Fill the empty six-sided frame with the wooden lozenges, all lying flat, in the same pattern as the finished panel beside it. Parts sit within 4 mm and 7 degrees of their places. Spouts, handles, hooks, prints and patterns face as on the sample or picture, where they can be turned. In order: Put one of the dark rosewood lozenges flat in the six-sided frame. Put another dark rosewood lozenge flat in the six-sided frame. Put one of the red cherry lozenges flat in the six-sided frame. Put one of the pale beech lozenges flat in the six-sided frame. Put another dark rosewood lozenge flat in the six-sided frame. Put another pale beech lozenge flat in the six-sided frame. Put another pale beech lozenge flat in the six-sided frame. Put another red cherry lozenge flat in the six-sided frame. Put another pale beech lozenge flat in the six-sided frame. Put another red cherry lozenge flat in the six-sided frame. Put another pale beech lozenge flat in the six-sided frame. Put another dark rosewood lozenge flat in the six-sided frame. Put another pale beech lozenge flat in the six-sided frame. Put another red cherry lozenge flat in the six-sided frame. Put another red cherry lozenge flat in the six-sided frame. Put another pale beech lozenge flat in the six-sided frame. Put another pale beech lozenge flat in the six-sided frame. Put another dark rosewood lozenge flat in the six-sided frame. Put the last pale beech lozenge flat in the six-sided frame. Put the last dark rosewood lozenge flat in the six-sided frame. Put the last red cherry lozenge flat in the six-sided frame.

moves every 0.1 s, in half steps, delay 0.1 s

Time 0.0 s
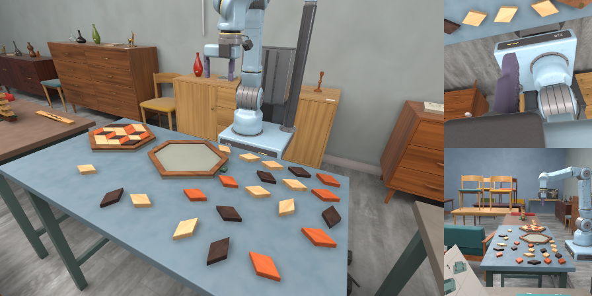C529 R505538422500600500412500547072e531474499

hold
R500494500
R500480500e500482500
R500464500e500464500
R500454500e500456500
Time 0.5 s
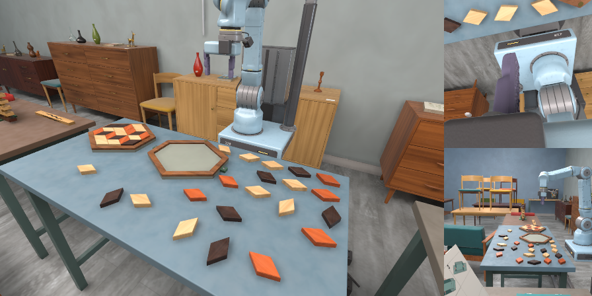C529 R505535422500600500412500547072e531473499

R500452500e500458500
R500456500e500460500
R500468500e500460500
R500484500e499470497
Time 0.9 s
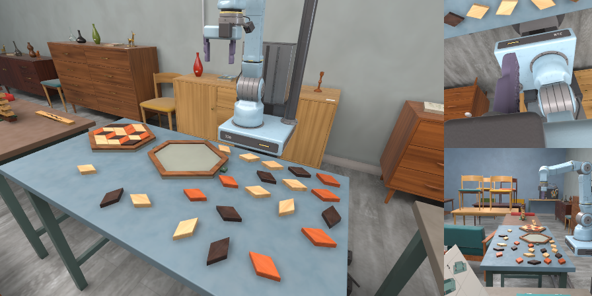C529 R505525422500600500412500547072e531463499

R500496500
hold
hold
hold
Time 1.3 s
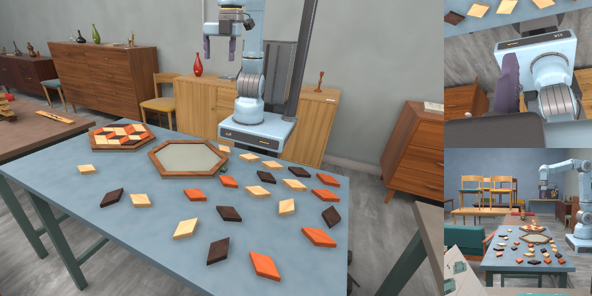C529 R505524422500600500412500547072e531459499

R510502499500504500500
R521506495500508500482
R532512492500516500500
R540520490500524500500
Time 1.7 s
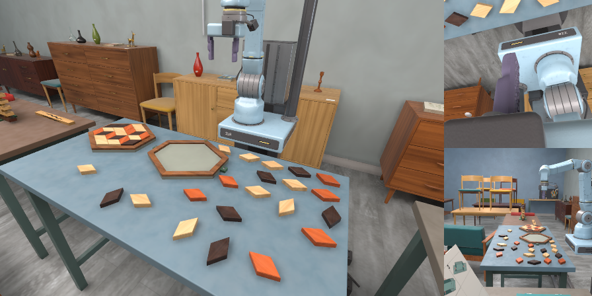C529 R508525422500600500414500551065e532460499

R548530487500526500500
R552540488500526500500
R554546488500526500500
R555550487500524500500
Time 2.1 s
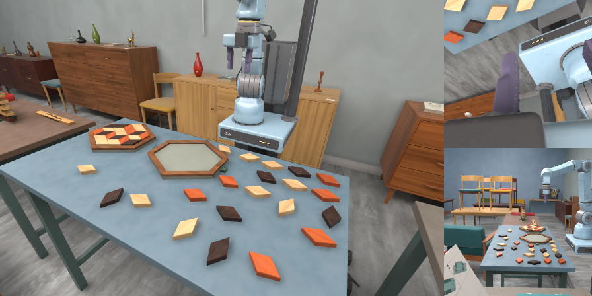C529 R519532419500600501426499567054e532460497

R555556487500524500500
R553560486500526500500
R553564486500526500500
R555568487498526499500
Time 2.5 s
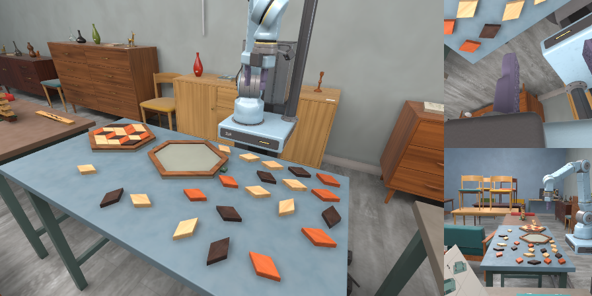C529 R531545416500600501440499580054e533460492

R554572488498526499500
R554574488500526500500
R553576486500526500500
R553580486500526500500
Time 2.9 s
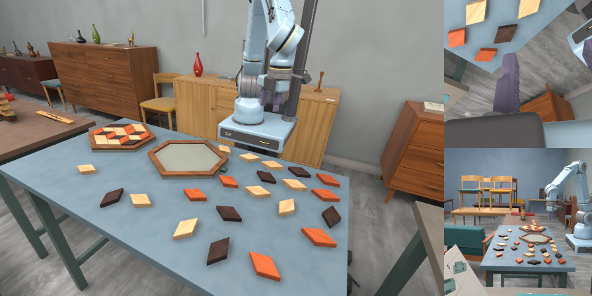C529 R543561413499600500457499590054e534463482

R554584488500526500500
R555586487500526500500
R553588486498526499500
R553594486498526499500
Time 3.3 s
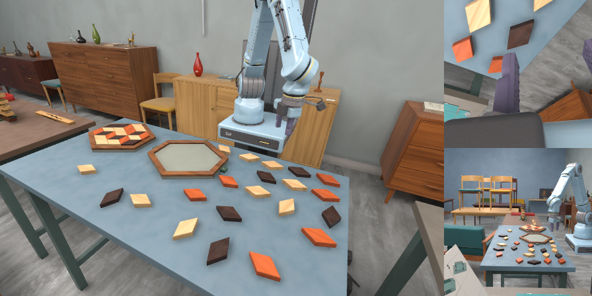C529 R556580410499600500476499597054e539468466

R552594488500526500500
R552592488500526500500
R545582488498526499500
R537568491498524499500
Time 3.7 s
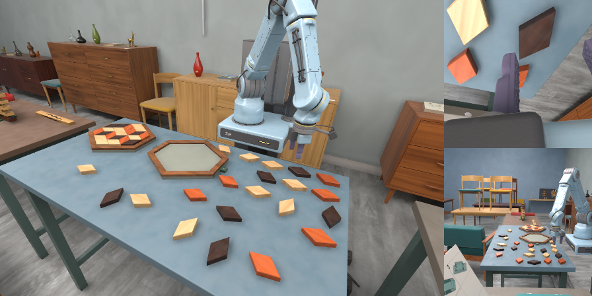C529 R567601408499600500496500600054e550479450

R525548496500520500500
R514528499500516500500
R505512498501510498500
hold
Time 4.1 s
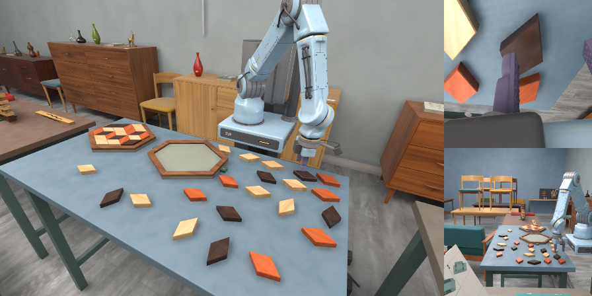C529 R572611407499600500510500599054e558487443

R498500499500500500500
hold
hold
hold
